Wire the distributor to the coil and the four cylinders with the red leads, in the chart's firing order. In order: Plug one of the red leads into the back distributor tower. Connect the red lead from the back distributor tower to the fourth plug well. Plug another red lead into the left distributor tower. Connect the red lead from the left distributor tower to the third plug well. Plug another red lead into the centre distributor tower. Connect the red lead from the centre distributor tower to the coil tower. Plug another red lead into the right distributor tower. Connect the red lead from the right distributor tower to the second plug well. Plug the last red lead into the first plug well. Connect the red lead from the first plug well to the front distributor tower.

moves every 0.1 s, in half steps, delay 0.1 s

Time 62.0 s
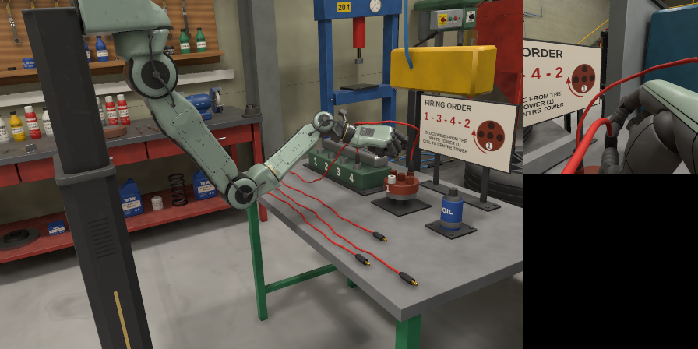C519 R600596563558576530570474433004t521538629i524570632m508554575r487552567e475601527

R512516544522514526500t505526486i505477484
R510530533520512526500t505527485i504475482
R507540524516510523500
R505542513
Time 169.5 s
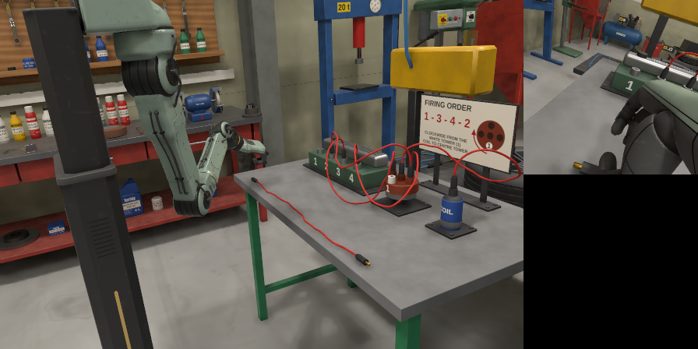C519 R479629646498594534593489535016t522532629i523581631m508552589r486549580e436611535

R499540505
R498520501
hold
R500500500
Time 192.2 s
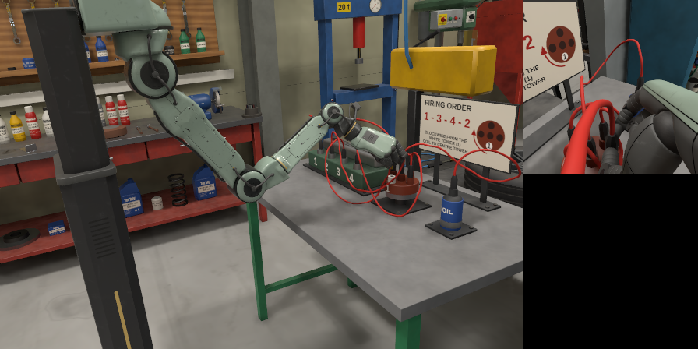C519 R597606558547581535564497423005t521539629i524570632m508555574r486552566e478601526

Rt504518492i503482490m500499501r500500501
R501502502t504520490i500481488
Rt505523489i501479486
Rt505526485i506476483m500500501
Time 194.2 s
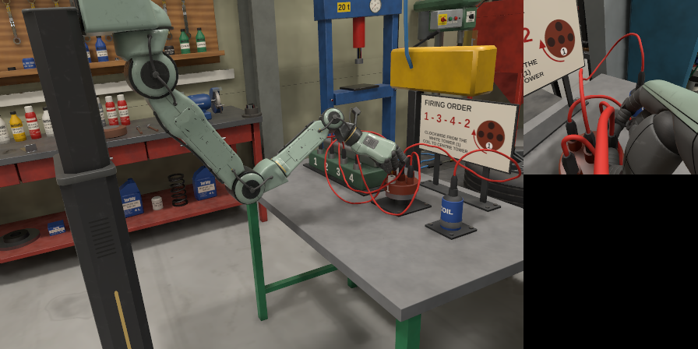C519 R597608559547581536564497423004t520539629i524570632m508555575r486552566e477601526

Rt503515493i503485491r500500501
hold
hold
hold
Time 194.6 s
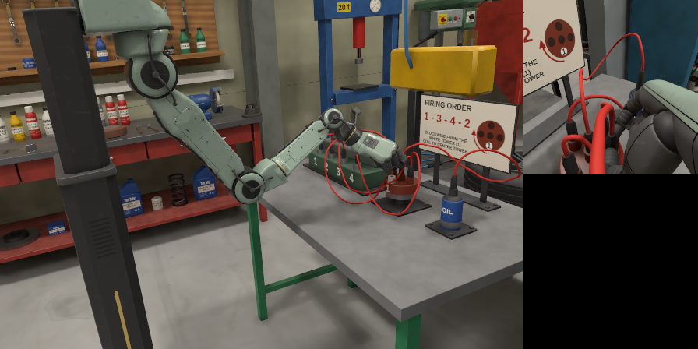C519 R597608559547581536564497423004t520539629i524570632m508554575r486552567e477601526

R500508500
R500516500
R501520502
R501518502
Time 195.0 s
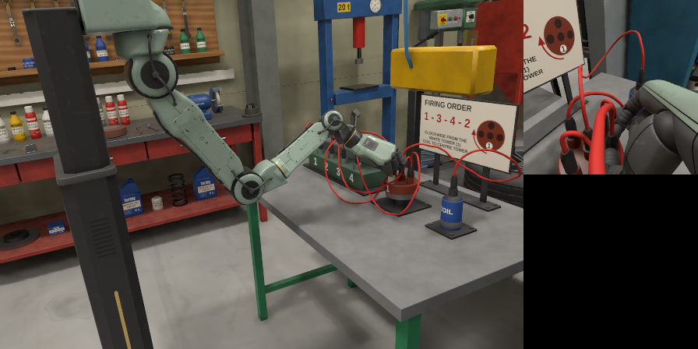C519 R597610559547581536564497423004t520539629i524570632m508554575r486552567e476601525

Rt503517492i503484490
Rt504519491i504482489
Rt504522489i504479487
Rt504524487i505477485
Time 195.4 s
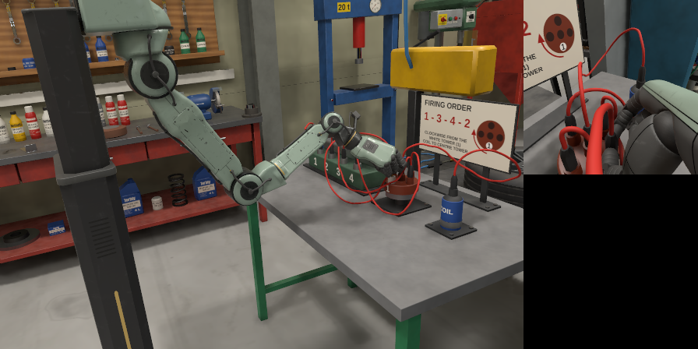C519 R597611559547581536564497423004t521539629i524570632m508554575r486552567e476602525

Rt505527485i506475483
R503506501t505528483i505473481
R503508501t506529483
R501514502
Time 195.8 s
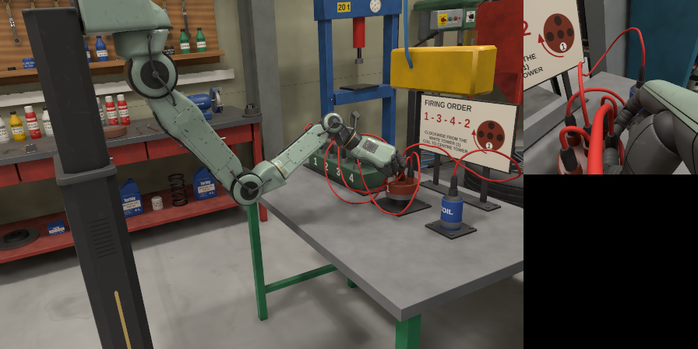C519 R597611559547581536564497423004t521539629i525570632m508554575r486552567e476602525

R503520501498504501500
R504528502498518501500
R502534503500532500500
R504534502501536502500
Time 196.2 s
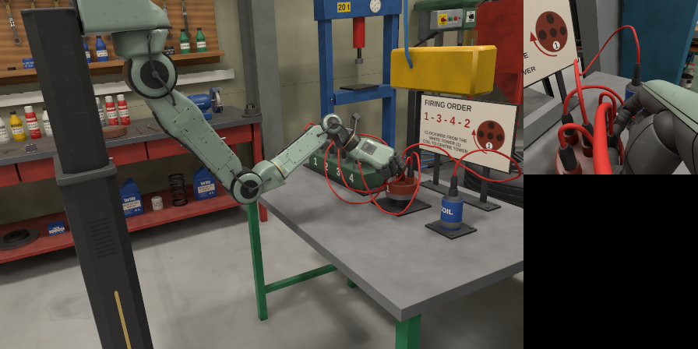C519 R597613559552580529554496416004t521539629i525570632m508554575r486552567e476601528

R504528502499528503500
R505528501498500504500
R504528500498476504500
R506528499499464503500
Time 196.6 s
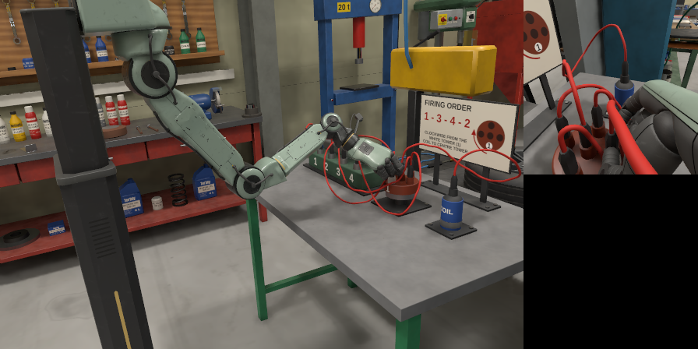C519 R597614559553580528552496414004t521539629i525570632m508554575r486552567e477600529

R506528499499472503500
R505528501499500503500
R504524502499520503500
R501512502499516503500
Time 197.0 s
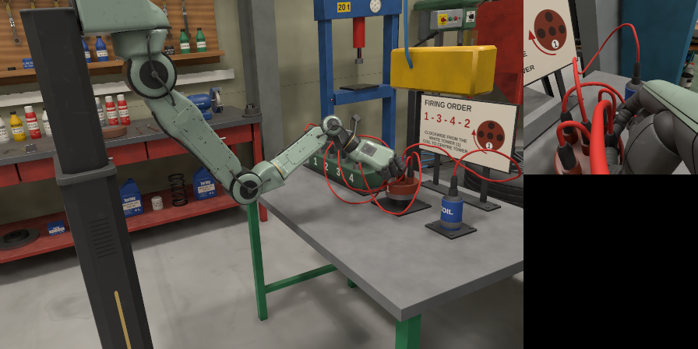C519 R597614559551580530555496417004t522539629i525570632m508554575r486552567e476601528

R500500500
R500496500498502501500
Rt505528484
R502502499t504526486i505475483
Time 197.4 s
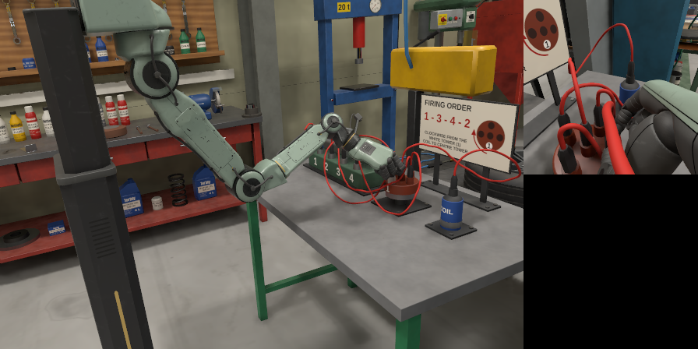C519 R596613559551581528553496415004t521539629i525570633m508554575r486552567e477600529

R502506499t504523487i504477484
Rt504522489i504478486
Rt505525487i505476484
Rt505527485i505474482
Rt505529483i506473480
Rt505528484i506474481m500500501
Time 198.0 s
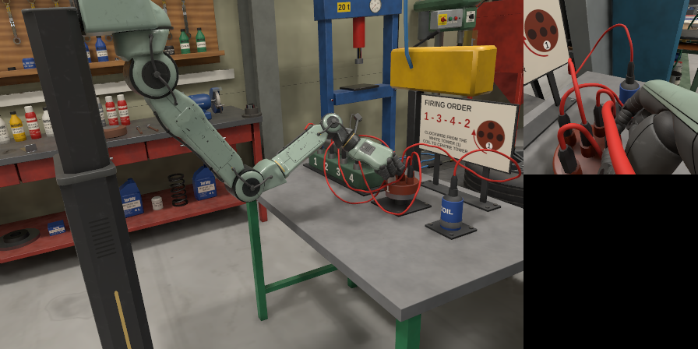C519 R597613559552581528553496415004t521539629i524570633m508554575r486552567e477600528

Rt504518491i504484488m500499505r500498504
Rt502502499i500500495m500499510r500496508
Rt502494500i499510498m500501509r500498507
R502506499t502492501i499511499m500500505r500498508
Rt501491501i499511500m500500503r500500506
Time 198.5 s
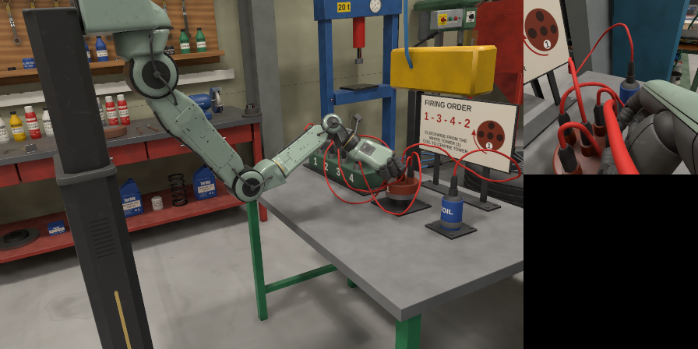C519 R597614559551581528553496415012t522535629i523578630m508554585r486549575e477600528

Rt500494500i499507500m500499504
hold
R497496499t500500499
R489482493t500502500
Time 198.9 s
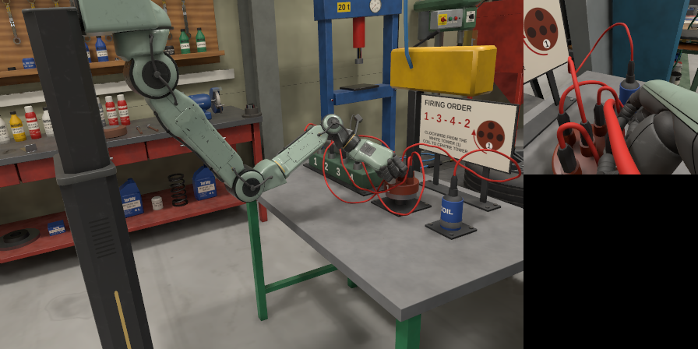C519 R597614558551581528553496415020t522530629i523584630m508553589r486549580e477600528

R479464487i500499501
R468446481502500499500t500502500
R464430477503500498500i500498501
R464420477504500495500i501497500
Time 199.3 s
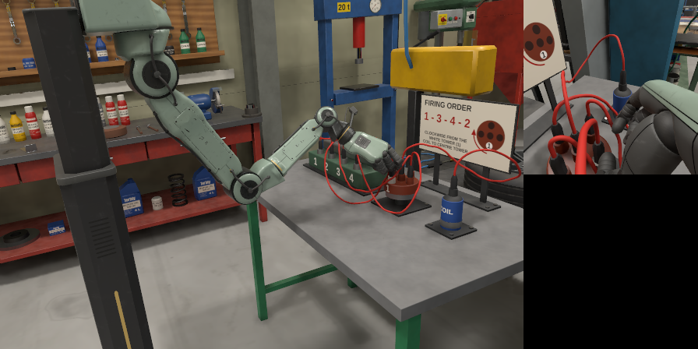C519 R590603555552580529553496415017t522532629i523583631m508553589r486549580e475602527

R464416477503500494500
R464416470505500493500
R463422461505500493500
R464438447505500493500
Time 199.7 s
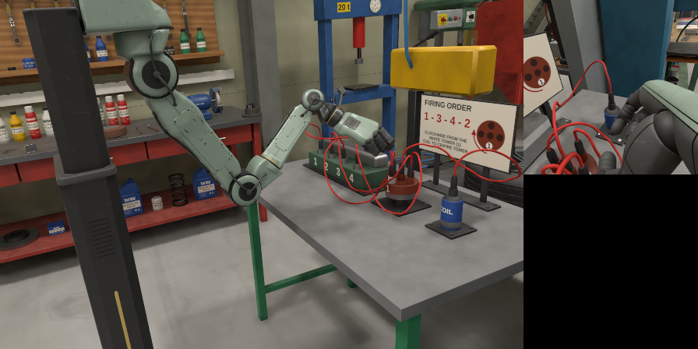C519 R582584548557576532553496415015t522532628i523581631m508553589r486549580e474603525

R466452437503500494500
R468466437503500494500
R475480450
R488492475502500499500
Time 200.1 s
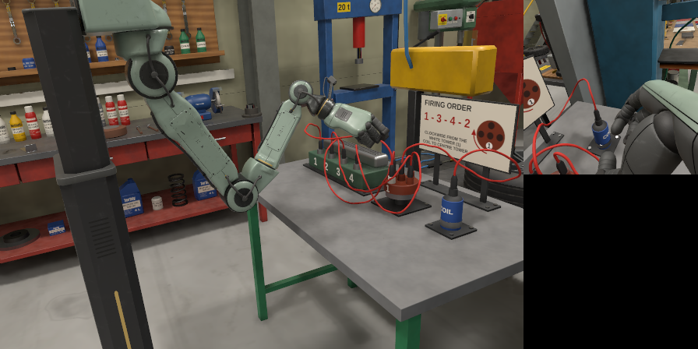C519 R576576535560572534553496415015t522532628i523581631m508553589r486549580e472605520

R498498492
hold
hold
R486506480501510497500
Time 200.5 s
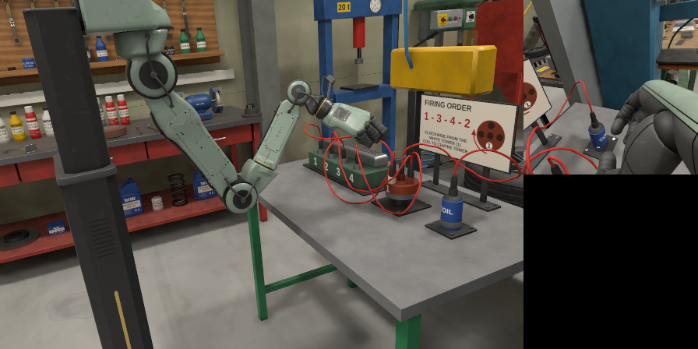C519 R575576534560572534553497415015t522532628i523581631m508553589r486549580e472605519

R470512460503518494500
R459514445505524493500
R455518434502528492500
R453520430502530492500
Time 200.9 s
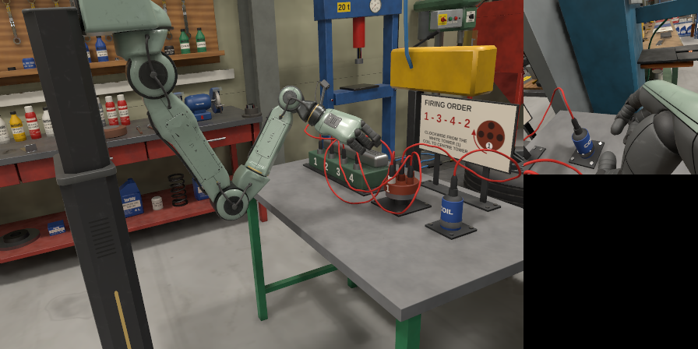C519 R568579523569568525537496407015t522532628i524581631m508553589r486549580e462610516

R454520432504530491500
R458516439502528492500
R463514448500524493500
R471512459500520496500
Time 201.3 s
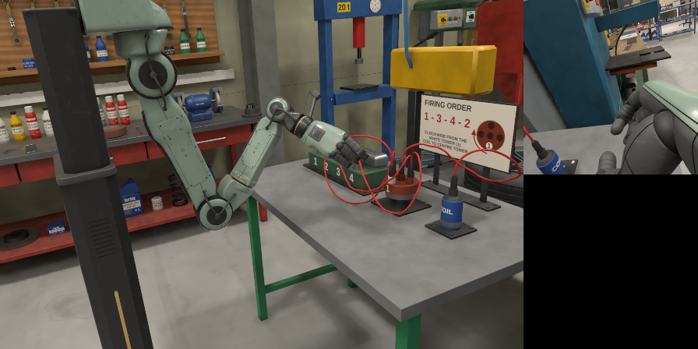C519 R558582509577563512518497402015t522532628i524581631m508553589r486549580e451613511

R480510470500514496500
R491504484499508498500
hold
hold
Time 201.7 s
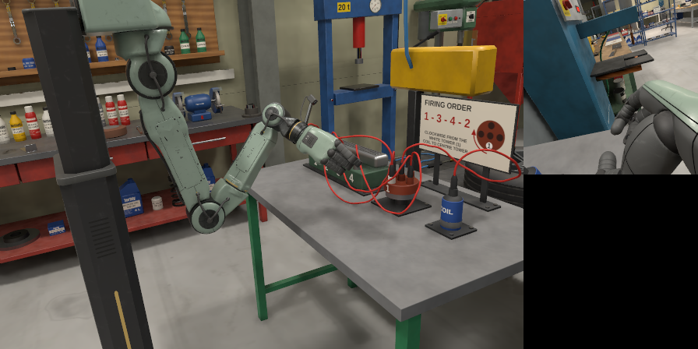C519 R556584504578562506511496401015t522532628i524581631m508553589r486549580e448614510

hold
R500500500
hold
hold
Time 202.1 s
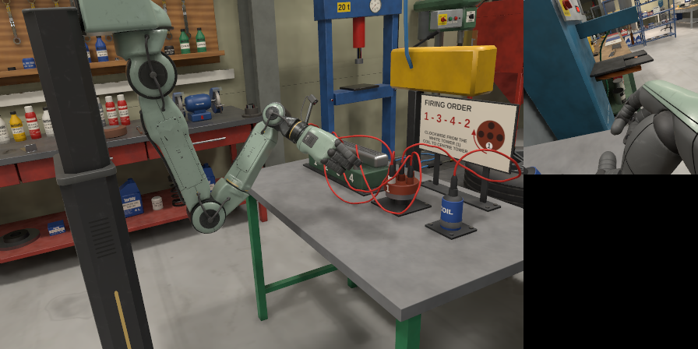C519 R556584504578562506511496401015t522532628i524581631m508553589r486549580e448614510

hold
hold
hold
hold
